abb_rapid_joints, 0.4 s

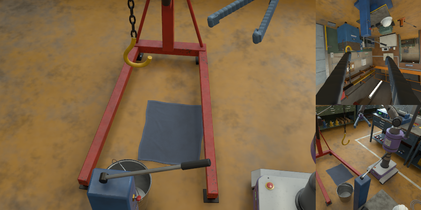R joints 65 45 114 60 94 28, 533 -237 1168, 57 82 -11, -80 58 17, 190. Torso joints 216. Camera 643 1008 2198, 10 -63 -77, -99 -12 -3
MoveAbsJ [64.7,45.3,113.9,59.7,93.9,27.8], vmax, fine, tool0;
g_MoveTo 190.0;
Set_torso [215.9];

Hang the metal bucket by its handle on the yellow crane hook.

MoveAbsJ [64.3,46.1,113.9,60.1,93.4,27.2], vmax, fine, tool0;
g_MoveTo 147.9;
